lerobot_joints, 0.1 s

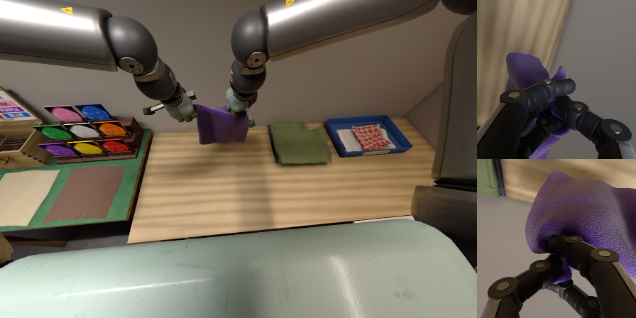R joints 123 18 -114 114 -66 -10 75, 582 -49 1090, 54 3 -84, -27 95 -14, 1, tips 0 -2 142, 23 1 146, 0 16 149, -23 -11 140. L joints 125 31 -118 121 -64 -12 10, 577 132 1090, 55 -2 -84, 81 23 53, 0, tips 0 8 143, 23 9 140, 0 -10 149, -23 6 144. Torso joints 767. Base. Head -5 58. Camera 124 -5 1479, 53 -5 -85, -9 -100 0
{"right_j1.pos": 122.7, "right_j2.pos": 18.2, "right_j3.pos": -114.5, "right_j4.pos": 113.6, "right_j5.pos": -65.7, "right_j6.pos": -9.9, "right_j7.pos": 75.4, "right_grip.pos": 0, "right_thumb_x.pos": 0.0, "right_thumb_y.pos": -2.4, "right_thumb_z.pos": 142.1, "right_index_x.pos": 23.0, "right_index_y.pos": 0.6, "right_index_z.pos": 145.8, "right_middle_x.pos": 0.0, "right_middle_y.pos": 15.8, "right_middle_z.pos": 148.5, "right_ring_x.pos": -23.0, "right_ring_y.pos": -11.2, "right_ring_z.pos": 140.4, "left_j1.pos": 125.3, "left_j2.pos": 31.1, "left_j3.pos": -118.4, "left_j4.pos": 121.1, "left_j5.pos": -64.4, "left_j6.pos": -12.5, "left_j7.pos": 9.9, "left_grip.pos": 0, "left_thumb_x.pos": 0.0, "left_thumb_y.pos": 8.0, "left_thumb_z.pos": 142.5, "left_index_x.pos": 23.0, "left_index_y.pos": 9.4, "left_index_z.pos": 140.0, "left_middle_x.pos": 0.0, "left_middle_y.pos": -9.6, "left_middle_z.pos": 149.4, "left_ring_x.pos": -23.0, "left_ring_y.pos": 5.7, "left_ring_z.pos": 143.9, "t1.pos": 766.9, "forward.pos": 0.0, "left.pos": 0.0, "turn_left.pos": 0.0, "pan.pos": -5.1, "tilt.pos": 57.9}

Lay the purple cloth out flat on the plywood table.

{"right_j1.pos": 120.0, "right_j2.pos": 14.0, "right_j3.pos": -116.2, "right_j4.pos": 106.4, "right_j5.pos": -64.4, "right_j6.pos": -11.5, "right_j7.pos": 72.7, "right_grip.pos": 0, "right_thumb_x.pos": 0.0, "right_thumb_y.pos": 16.1, "right_thumb_z.pos": 130.2, "right_index_x.pos": 23.0, "right_index_y.pos": -10.5, "right_index_z.pos": 139.0, "right_middle_x.pos": 0.0, "right_middle_y.pos": -6.5, "right_middle_z.pos": 139.4, "right_ring_x.pos": -23.0, "right_ring_y.pos": -11.6, "right_ring_z.pos": 140.0, "left_j1.pos": 122.4, "left_j2.pos": 31.6, "left_j3.pos": -120.4, "left_j4.pos": 115.4, "left_j5.pos": -61.7, "left_j6.pos": -14.7, "left_j7.pos": 6.4, "left_grip.pos": 0, "left_thumb_x.pos": 0.0, "left_thumb_y.pos": -11.7, "left_thumb_z.pos": 130.7, "left_index_x.pos": 23.0, "left_index_y.pos": 8.8, "left_index_z.pos": 140.2, "left_middle_x.pos": 0.0, "left_middle_y.pos": 13.1, "left_middle_z.pos": 138.9, "left_ring_x.pos": -23.0, "left_ring_y.pos": 13.2, "left_ring_z.pos": 139.6, "t1.pos": 766.3, "forward.pos": 0.0, "left.pos": -0.1, "turn_left.pos": 0.0, "pan.pos": -5.0, "tilt.pos": 57.9}
